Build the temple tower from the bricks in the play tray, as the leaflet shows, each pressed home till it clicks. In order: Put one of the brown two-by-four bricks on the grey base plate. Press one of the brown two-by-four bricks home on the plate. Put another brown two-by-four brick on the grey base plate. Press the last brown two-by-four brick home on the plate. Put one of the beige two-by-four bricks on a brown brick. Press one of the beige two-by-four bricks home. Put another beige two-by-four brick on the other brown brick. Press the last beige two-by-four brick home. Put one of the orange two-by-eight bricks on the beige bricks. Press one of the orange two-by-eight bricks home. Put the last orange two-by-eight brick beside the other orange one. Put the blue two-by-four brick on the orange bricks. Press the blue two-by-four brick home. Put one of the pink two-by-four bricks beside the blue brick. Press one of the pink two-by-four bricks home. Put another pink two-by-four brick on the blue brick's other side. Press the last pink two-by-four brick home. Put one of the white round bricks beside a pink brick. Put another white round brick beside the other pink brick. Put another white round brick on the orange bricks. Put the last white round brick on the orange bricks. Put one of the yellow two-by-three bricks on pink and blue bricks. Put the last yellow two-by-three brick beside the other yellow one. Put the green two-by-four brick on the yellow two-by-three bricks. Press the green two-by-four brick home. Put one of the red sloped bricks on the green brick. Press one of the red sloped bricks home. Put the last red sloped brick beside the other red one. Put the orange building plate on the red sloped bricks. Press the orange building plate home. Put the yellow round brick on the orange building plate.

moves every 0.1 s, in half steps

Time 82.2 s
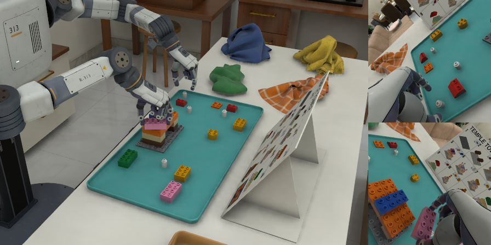C532 R478673525500600500600500500039t515510624i515583625m506544563r490542557l478542551e395631462 L499689610500600500410500544031t515484624i515422626m506456574r490460566l479461559e436647693

R498488560500560500500m500501499r499501499 L501506504500498500500
R498492552500550500500e554490557
R497496542500542500500e545492551
R497502530500530500500e529496534
R498506519500518500500
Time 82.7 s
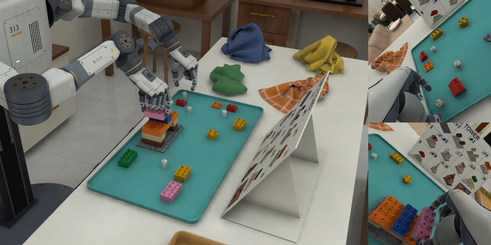C532 R477672535500600500593500464039t515510624i515583625m506545562r490542556l478542551e408629474 L499689610500600500410500544031t515484624i515422626m506456574r490460566l479461559e436647693

R500504508500508500500
hold
hold
R500502500500500502500t503524497r500501500
hold
R498508500 Lt500495501i500506500
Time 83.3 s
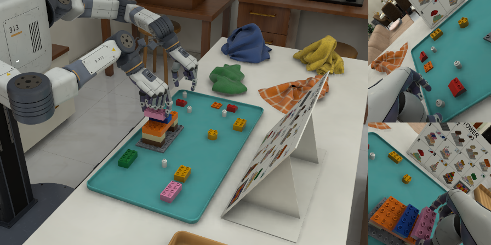C532 R477672537500600500592500461039t516510624i515583625m506545562r490543556l478542551e409629476 L499689610500600500410500544031t515484624i515422626m506456574r490460566l479461559e436647693

R498518499
R497526497 Li500506499
R497528497 Lt500495500i500504500
R500522502 Lt500494499i500506499r500500499
R501514506 Lt499497499i499501500
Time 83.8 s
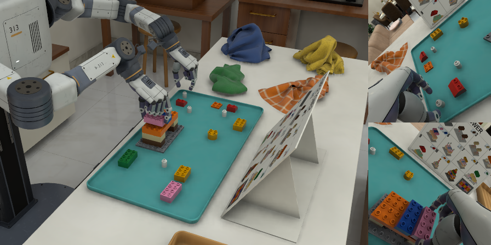C532 R476678536499600500592501461039t516510624i515583625m506545562r490543556l478542551e408633476 L499689610500600500410500544021t515478625i516429625m506456574r490460566l479461559e436647693

R504508507
R501506504 Lt500501500
R500504502 Lr500500501
R496502501
R498502500
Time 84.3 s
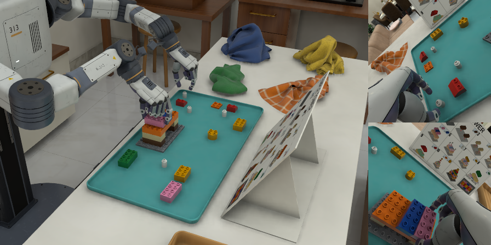C532 R477679537500600500592500461039t516510624i515583625m506545562r490543556l478542551e408633476 L499689610500600500410500544018t515476624i515430625m506456574r490460566l479461559e436647693

R503502497
R507502496
R505502497
R500502500
R496502501
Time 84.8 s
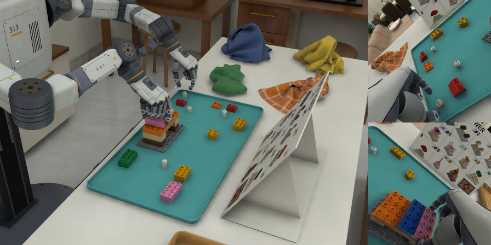C532 R477679537500600500592500461039t516510625i515582625m506545562r490543556l478542551e408634476 L499689610500600500410500544018t515476624i515430625m506456574r490460566l479461559e436647693

R494504501
R496508501t501525496i502478497
R498510500
R500510500
R500512500500500500500
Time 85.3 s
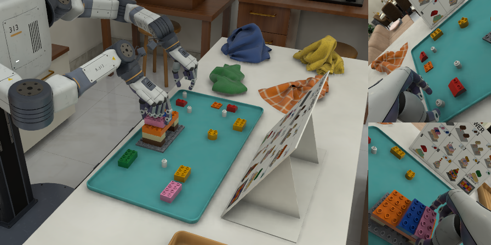C532 R477680537500600500592500461039t516511624i516583625m506545562r490543556l478542551e408634476 L499689610500600500410500544018t515476624i515430625m506456574r490460566l479461559e436647693

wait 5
L504502499
hold
hold
hold
R500508500t500512499i501488499
R502504500t500499500i500499500
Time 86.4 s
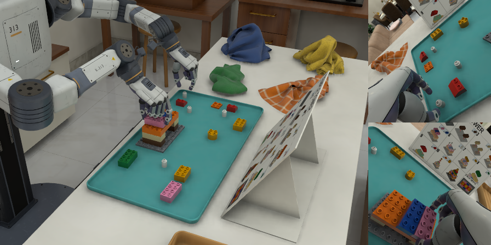C532 R477680537501600500592500461039t516510624i516583625m506545562r490543556l478542551e408634476 L499689610500600500410500544018t515476624i515430625m506456574r490460566l479461559e436647693

R502500500t500498500i500502500
R502492500t500496500i500504500
R500476500t500492500i500509500m500499503r500499502l500499501
R493464504t500491500m500499506r500500504l501498505e501474496
R457472520t500495500i500504500r500499504l500499503
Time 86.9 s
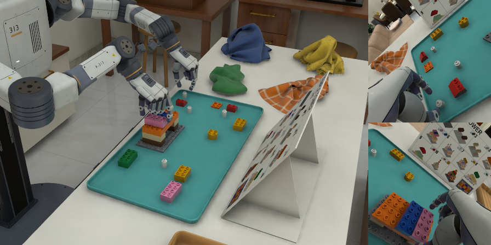C532 R476676537500600500592500461052t516502624i515592625m506544565r490542558l478541553e409632476 L499689610500600500410500544018t515476624i515430625m506456574r490460566l479461559e436647693

R426492536m500500506l501498503
R439508529t499501500m500500506r500497504l501498503
R474520512m500499505r500498504
R496530501r500499505l500500502
R500536500t500501500m500500501r500500502l500500501
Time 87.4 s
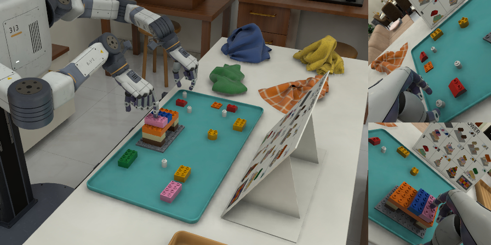C532 R466677542501600500592499461053t515500624i515593625m506543574r490540564l479538558e408633476 L499689610500600500410500544018t515476624i515430625m506456574r490460566l479461559e436647693

R496544501r500500502l500500501
R498548499501500506500l500500501
R501546498
Ri502496502
hold
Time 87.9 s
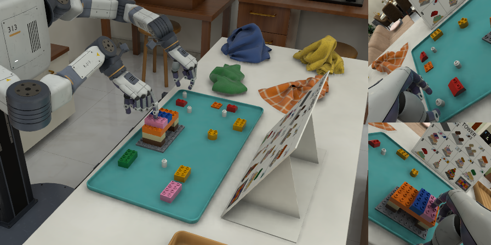C532 R466678543507600499592493461053t515501624i513595624m506544574r490540566l478539559e408635476 L499688610500600499410501544018t515476624i515430625m506456574r490460566l479461559e436647693

Ri503495502
hold
Ri504494502
hold
R503528495i504494502e500500500
R505504495i505493501
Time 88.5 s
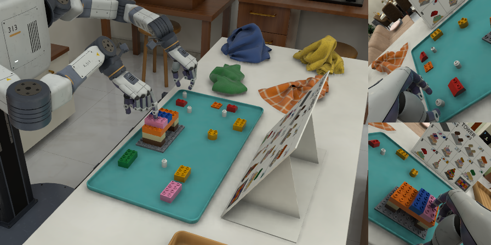C532 R466678543507600499592493461053t515501624i514595625m506544574r490540566l478539559e408634476 L499689610500600499410500544018t515476624i515430625m506456574r490460566l479461559e436647693

R505488495
R504478499i503493501
R503474495501496506500
R505476485501490504500i498502500
R513486466500478502500i497505499
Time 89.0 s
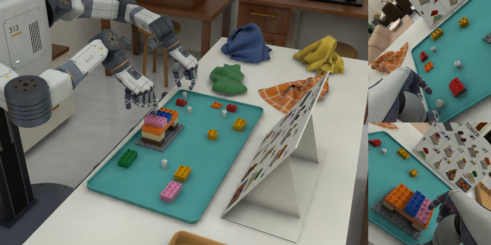C532 R467673540500600500594500465050t515501624i517589626m506544574r490540566l478539559e407631474 L499689610500600500410500544018t515476624i515430625m506456574r490460566l479461559e436647693

R521496448502466501500
R526502428502454500500
R531506413500446500500e431496432
R533510406500440500500
R537516403500438500500
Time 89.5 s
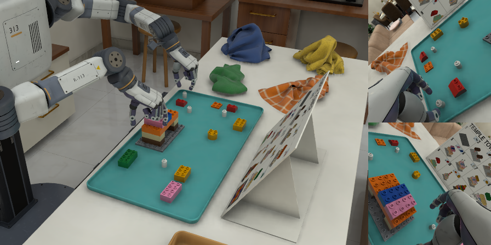C532 R474674520499600500600501509052t515501624i515592625m506544574r490540566l478539559e393630460 L499689610500600500410500544018t515476624i515430625m506456574r490460566l479461559e436647693

R537518403502438500500
R536520401502438500500
R536522401502438500500
R537524403500438498500
R535528405500438498500
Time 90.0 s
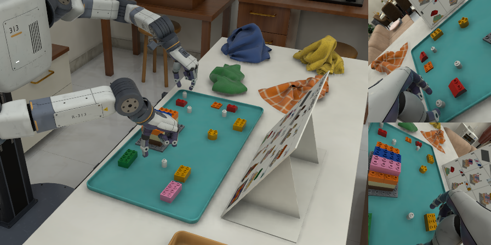C532 R483679495499600500581501559052t515501624i515592625m506544574r490540566l478539559e387634456 L499689610500600500410500544018t515476624i515430625m506456574r490460566l479461559e436647693

R536530407500438498500
R531532415500442498500
R528532426500450498500
R522532444498462500500
R514526464498476500500
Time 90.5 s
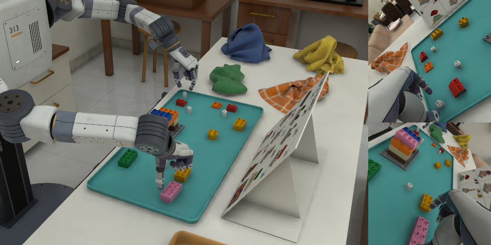C532 R490687477499600501549500587052t515501624i515592625m506544574r490540566l478539559e401637468 L499689610500600500410500544018t515476624i515430625m506456574r490460566l479461559e436647693

R506520480498488500500
hold
hold
hold
hold
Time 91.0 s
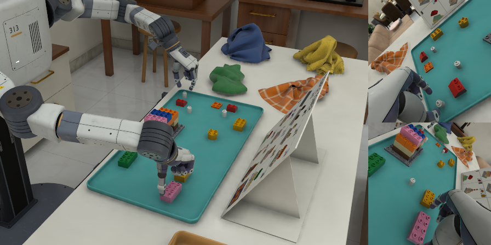C532 R490689475499600500546500589052t515501624i515592625m506544574r490540566l478539559e405637472 L499689610500600500410500544018t515476624i515430625m506456574r490460566l479461559e436647693

R502520500t500505500i500496500
R502538500500500498500i500495500
R500540500t500505500i500495500
R500526500t500505500i500495500
R500512500t500505500i500495500
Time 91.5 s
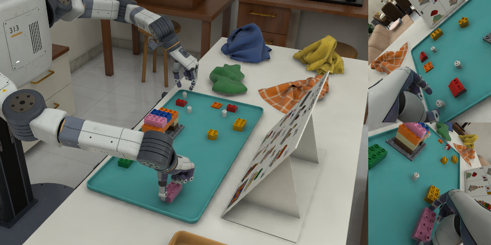C532 R490696475500600500546500589042t515508624i515585625m506544574r490540566l478539559e405640474 L499689610500600500410500544018t515476624i515430625m506456574r490460566l479461559e436647693

Rt500505500i500495500
Rt500501500i500499500
R500498500t501509500i501491500m500500499r500501499l501501499
R500486500t501518499i501482499m500500497r500500497l501501498
R499472504500502500500t501524497i502476497l501501497
R499456521500512500500m500500497r500500497e471486464
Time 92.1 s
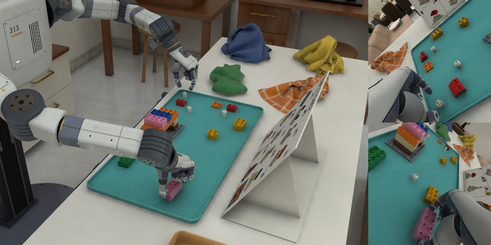C532 R490693476500600500547500588039t515510624i515583626m506544572r490540564l479540557e405639473 L500689610500600500410500544018t515476624i515430625m506456574r490460566l479461559e436647693

R496448544500524500500t501525496i502476496m500500497r500500497l501500498e455486447
R493446567500538500500m500500497r500500497l500500498
R491452586500548500500t502524497m500500497r500500497l500500498
R490456597502554500500
R490460605502558500500m500500497r500501497l500501498
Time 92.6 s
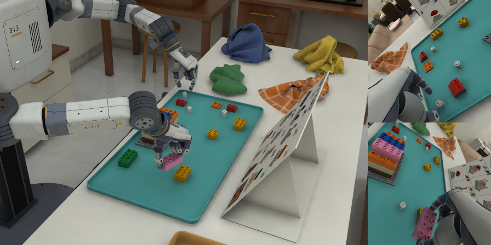C532 R489682490500600499570501571038t515510624i515583626m506544568r490540560l479540554e393635461 L499689610500600500410500544018t515476624i515430625m506456574r490460566l479461559e436647693

R490466605502558500500
R490468605502558500500m500500497r500501498l500501498e514458505
R490472607502560500500
R492476605502560500500m500501498r500501498l500501499
R492480605500560500500
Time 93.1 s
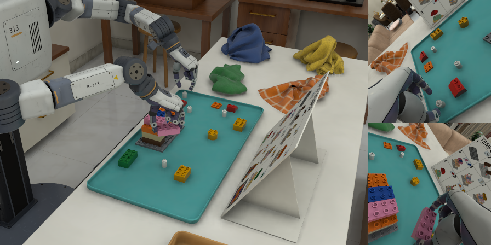C532 R487673520500600500597500523038t515510624i515583626m506544564r490541557l478541551e397626463 L499689610500600500410500544018t515476624i515430625m506456574r490460566l479461559e436647693

R491482603500558500500
R492484605500558500500r499502499
R491490601500558500500e568484589
R492498590500552500500e560486589
R494504571500542500500
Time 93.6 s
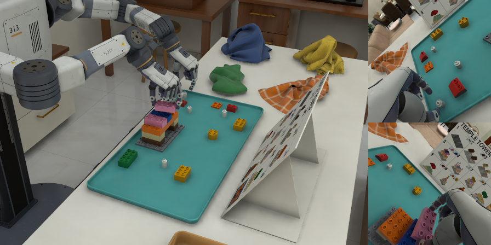C532 R485670545500600500596500473039t515510624i515583626m506545563r490543556l478542551e413622482 L499689610500600500410500544018t515476624i515430625m506456574r490460566l479461559e436647693

R495510550500530500500
R497514530500518500500
R499512513
hold
hold
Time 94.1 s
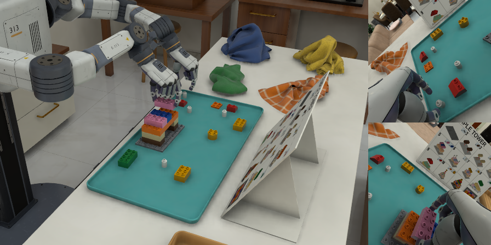C532 R484672552500600500591500459039t515510624i515583626m506545563r490543556l478542551e418623491 L499689610500600500410500544018t515476624i515430625m506456574r490460566l479461559e436647693

hold
hold
hold
R498500500
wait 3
R499510502500502500500
R499522504
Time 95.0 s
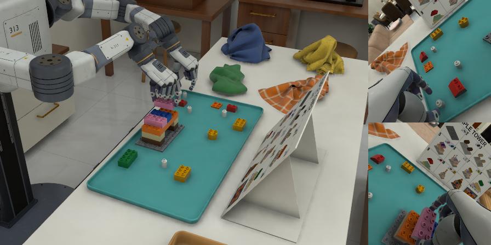C532 R484673553500600500591500459039t515510624i515583626m506545563r490543556l478542551e418624491 L499689610500600500410500544018t515476624i515430625m506456574r490460566l479461559e436647693

R499528504
R500526502
R497518497502502500500
R496510493
R499506494
